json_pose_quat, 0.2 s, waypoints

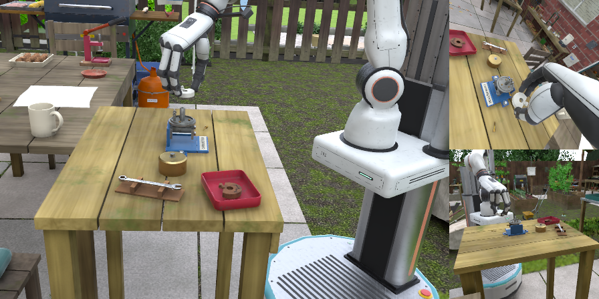R 558 -244 136, 2 -2 -100, 99 17 2, 44, tips 21 33 176, 34 98 178, 9 98 179, -15 61 79, -31 59 73. Base. Camera 1139 784 477, -53 -75 -40, -83 55 6
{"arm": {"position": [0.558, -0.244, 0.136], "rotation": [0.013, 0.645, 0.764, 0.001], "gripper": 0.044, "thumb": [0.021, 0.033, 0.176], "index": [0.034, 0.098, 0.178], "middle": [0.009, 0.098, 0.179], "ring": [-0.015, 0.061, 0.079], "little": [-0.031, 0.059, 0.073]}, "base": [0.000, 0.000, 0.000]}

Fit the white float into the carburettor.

{"arm": {"position": [0.578, -0.215, 0.141], "rotation": [0.006, 0.462, 0.887, 0.012], "gripper": 0.030, "thumb": [0.022, 0.042, 0.176], "index": [0.034, 0.094, 0.177], "middle": [0.009, 0.094, 0.177], "little": [-0.030, 0.058, 0.073]}}
